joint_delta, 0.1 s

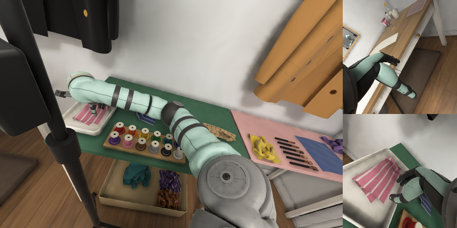R joints 70 55 -41 92 80 -129 142, 646 -311 66, 4 3 -100, 53 -85 0, 36, tips 13 15 104, 18 64 105, 3 64 105. L joints 90 63 -55 95 87 -97 90, 666 221 168, 0 0 -100, -99 -16 0, 81, tips 13 10 103, 18 -89 104, 3 -89 105. Torso joints 112. Base. Head -55 30. Camera 213 -74 499, 31 -71 -63, -78 -57 26

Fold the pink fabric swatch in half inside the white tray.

R502492495488504496496501t500500500i500500500m500500500 B500500500
